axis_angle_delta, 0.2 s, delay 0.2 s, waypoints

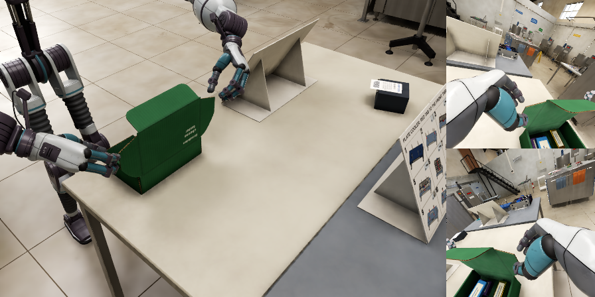R 745 -199 1011, -4 78 -62, 100 2 -4, 29, tips 21 33 153, 30 83 155, 6 84 155. L 742 216 1013, -2 -79 -61, -100 1 3, 30, tips 21 -33 153, 30 -83 155, 6 -83 155. Base. Camera 1442 -534 1618, -52 57 -63, 74 67 0

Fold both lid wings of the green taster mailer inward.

right position: 0.3 1.1 -0.9; gripper: 2.7; thumb: 0.0 0.1 0.0; index: 0.0 -0.1 0.0; middle: 0.0 -0.2 0.0
left position: 0.4 -0.9 -0.9; gripper: 2.8; thumb: 0.0 -0.1 0.0; index: 0.0 0.0 0.0; middle: 0.0 0.1 0.0
base: 0.0 0.0 0.0
